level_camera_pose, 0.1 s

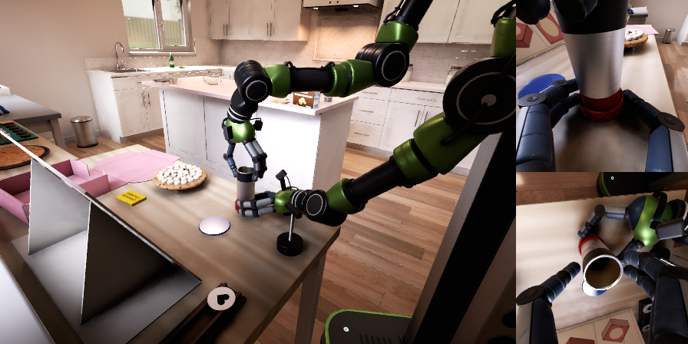R -22 308 651, 19 97 -14, 76 -23 -61, 59, tips 0 -38 145, 12 38 147, -12 37 147. L -19 399 650, -92 26 28, 33 15 93, 52, tips 0 35 146, 12 -33 147, -12 -35 146. Base. Camera 417, 1 42 91, 100 -3 0
R494577413519597486576477439059t500500500i500500500m500500500 L495600412408526528533515593052t500500500i500500500m500500500 B500500500

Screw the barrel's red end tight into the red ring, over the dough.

R494577413523597498597477488059 L495600412408526528533515593036t500492499i500505499m500508499
